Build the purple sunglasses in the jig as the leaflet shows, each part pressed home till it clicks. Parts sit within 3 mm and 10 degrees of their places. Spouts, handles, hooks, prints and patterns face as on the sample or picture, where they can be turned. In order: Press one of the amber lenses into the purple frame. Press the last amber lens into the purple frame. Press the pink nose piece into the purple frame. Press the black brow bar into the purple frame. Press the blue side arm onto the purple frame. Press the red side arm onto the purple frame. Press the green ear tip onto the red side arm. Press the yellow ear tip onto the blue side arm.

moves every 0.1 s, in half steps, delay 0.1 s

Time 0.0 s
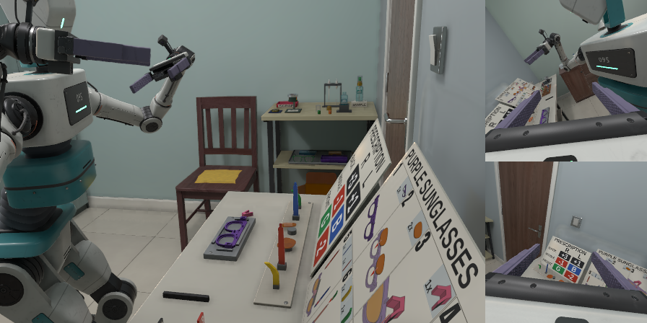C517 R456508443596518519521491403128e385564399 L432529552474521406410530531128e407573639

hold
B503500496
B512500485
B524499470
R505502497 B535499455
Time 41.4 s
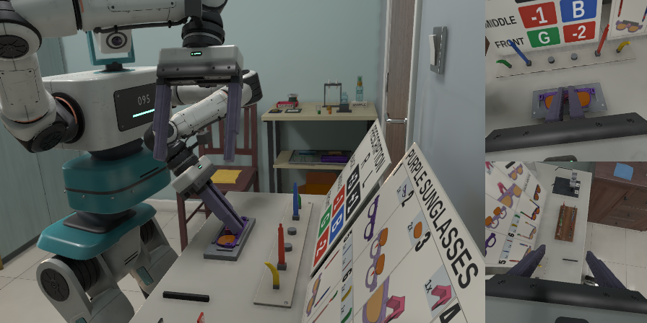C517 R477545400489588455403500523101e415492404 L492604457559579485476500403012e499534523

hold
hold
L505506497
L505506497498500499510
L505506497500500500509
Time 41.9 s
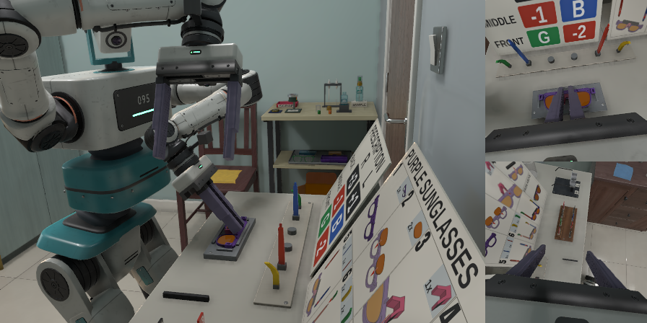C517 R477545400489588455403500523101e415491404 L492604457559580485476500403012e500534523

hold
hold
hold
hold
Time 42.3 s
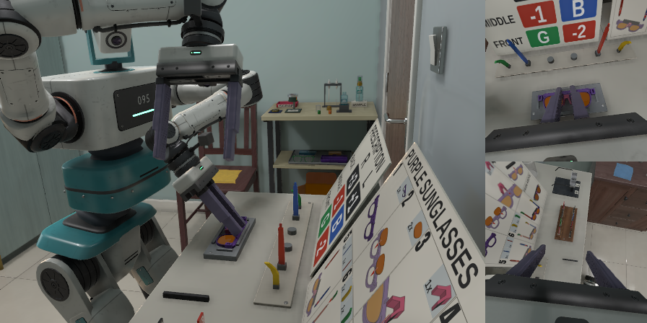C517 R477545400489588455403500523101e415492404 L493604456559580485475500403021e500534523

hold
hold
R498518501 L501482502
R493538502 L504462507
R487560503 L515448529499500502500
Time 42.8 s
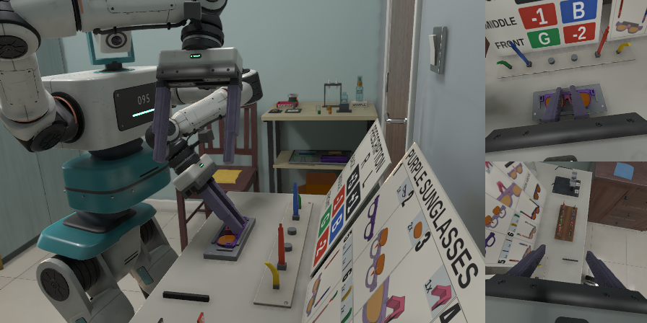C517 R477548400489588455403500523101e414492404 L493602457558580485475500403021e500534524

R484576504 L525446552501500504500
R484588506 L536452572501500504500
R482594505 L541462584501500504506
R480596505e503528482 L542470588503500505500
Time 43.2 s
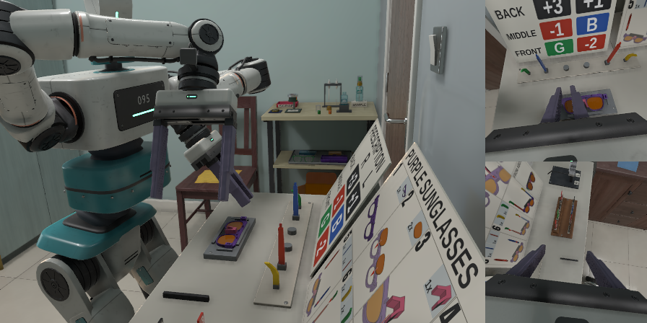C517 R474565401489588454403500523101e414497400 L499591469556581485475499403021e506528535

R482594505e506526485 L542472588
R482594505e510530486 L544474591503500503500
R482594505 L544474591503500505500
R486588505 L544474589503498505500
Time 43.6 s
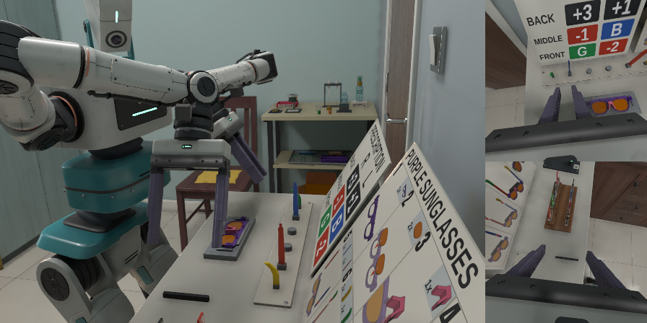C517 R469585402489588454403500523101e415504396 L508585489554583485474499403027e513524558

R489578503e514540487 L544474589503498505500
R493558502e510542486 L544474589503500505500
R498538501e508532492 L542474588
R499518502 L541476586501500502500
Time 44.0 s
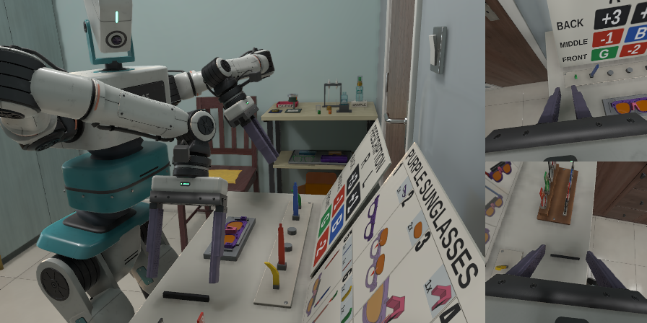C517 R467600402489588454403500523101e418512393 L518579508551585486474499403027e513524584

L537480578503500505500
L530488558
L519496536
L507500519
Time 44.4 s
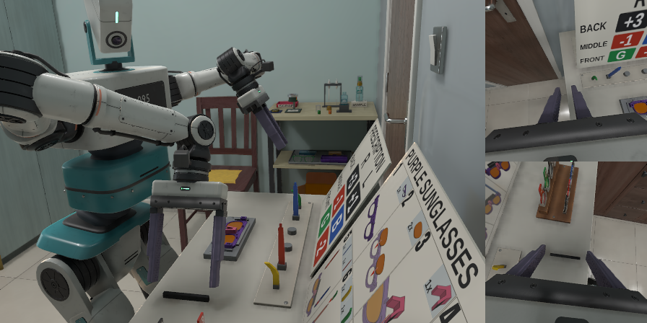C517 R467602403489588455403500523101e418514393 L525575523548586486474499403027e507526604

L502500507
hold
hold
R498514499500502500500
R498530499
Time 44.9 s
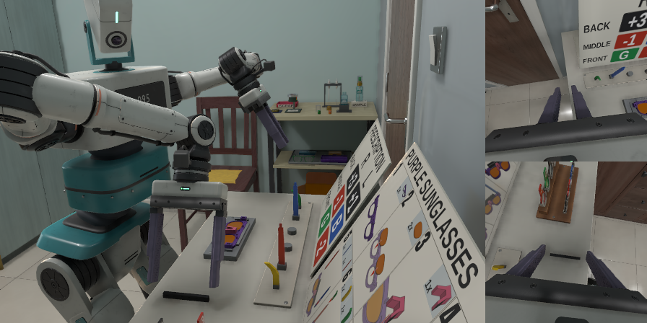C517 R467602403489588455403500523101e418514393 L525575524549586487474500403027e505526607

R501534498
R500528500e507522496
R500516500e505518497
R500506500498500499500e502508499
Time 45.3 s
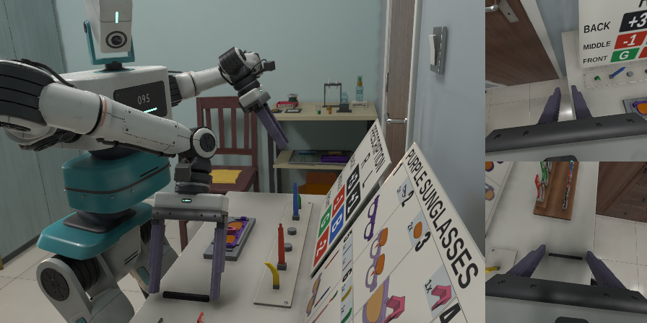C517 R467608403488588455403500524101e420517392 L525575524549586487474500403027e505526607

hold
R500500500500500500460
R500500500500500500460
R500500500500500500460
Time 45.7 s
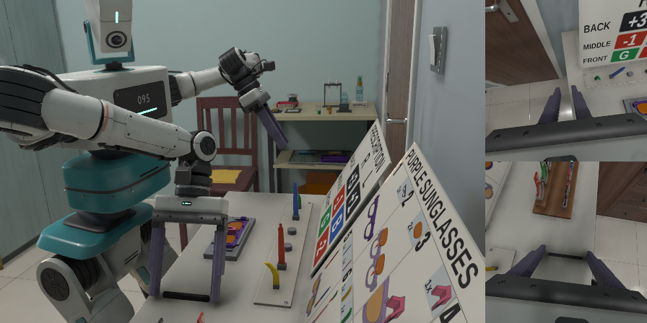C517 R467609403489588454403500524101e420519392 L525575524549586487474500403027e505526607

hold
R500500500500500500460
R500500500500500500490
R500500500500500500490
R500500500500500500490
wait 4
R502482501500494500500
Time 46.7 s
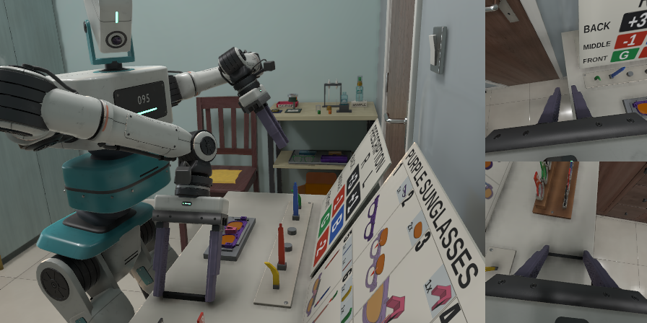C517 R467609403489588454403500524084e421519392 L525575524549586487474500403027e505526607

R503462503500488500500
R506452510500480500500
R512454518500472500500
R517466528499466502500
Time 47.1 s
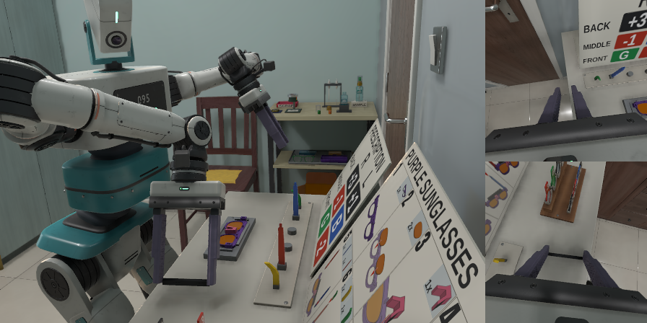C517 R468601404494588453401500513084e418516392 L525575524549586487474500403027e505526607

R522478535499464502500
R524488540500464500500
R523496544500464500500e514488510
R525502546502464501500e517488513
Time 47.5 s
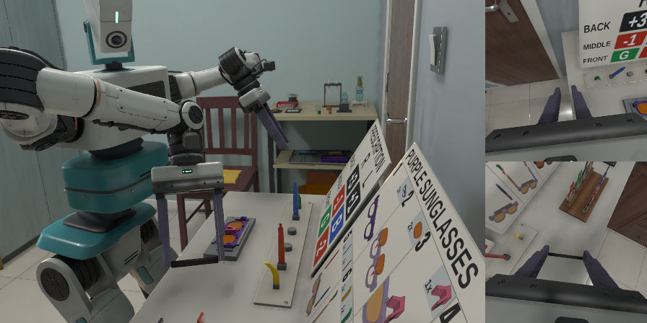C517 R473597412507588453401500486084e418513393 L525575524549586487474500403027e505526607

R525504546502466501500
R525502546501466498500
R525502546501464498500
R524504548500464500500
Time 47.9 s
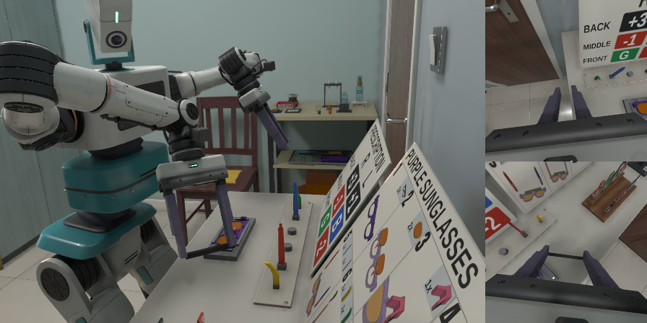C517 R478597422519588456408500460084e422511396 L525575524549586487474500403027e505526607

R524504548502464501500
R524502548502464501500
R525502546500466500500e517494513
R524502548500466500500
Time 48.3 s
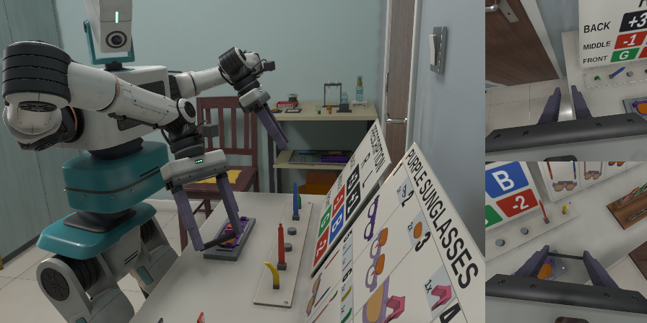C517 R484598432529588463422500437084e426511398 L525575524549586487474500403027e505526607

R524502548501464498500 L500500500499500502500
R522502548501464498500
R522502549500464500500
R522504549502464501500
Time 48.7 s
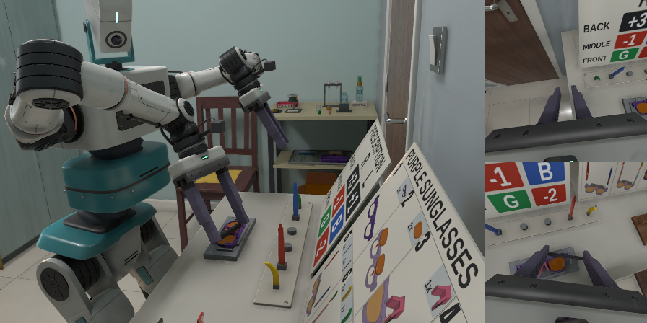C517 R488598441538588471439500421084e429511400 L525575524548587487474499403027e505526607

R522504548502464501500e510498509
R521508543500466500500
R519512538500470500500
R511516528501478498500
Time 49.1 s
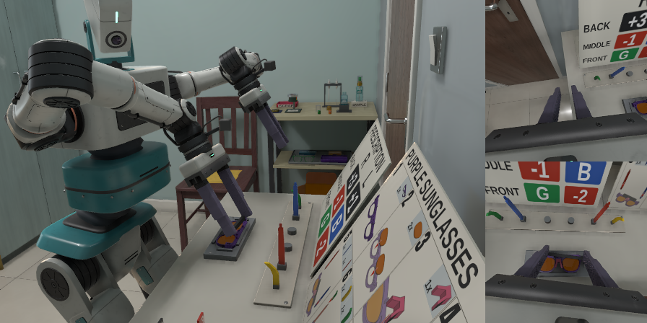C517 R493600453544588483465499406084e432511402 L525575524548587487474499403027e505526607

R506516516501484498500
hold
hold
hold
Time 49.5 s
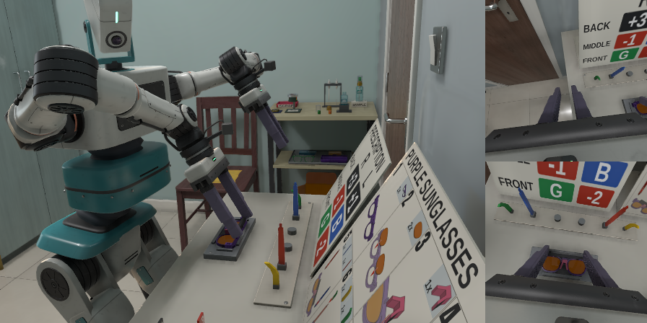C517 R495602456546588488474500403084e434513402 L525575524548587487474499403027e505526607

R498506499
R498510499501502502500
R498512499
R500512500500500500500
hold
